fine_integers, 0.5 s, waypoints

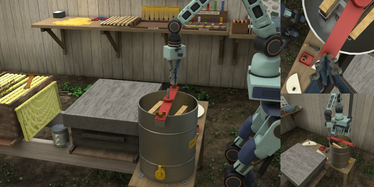R 464 99 405, -1 0 -100, 73 69 0, 3. Base. Camera 232 1605 1000, 24 -88 -40, -97 -25 -2
46393,9911,40496,-12407,-28776,-20,285,0,0,0

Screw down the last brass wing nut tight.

46460,9569,40387,-26574,-16737,102,0,0,-6,-2
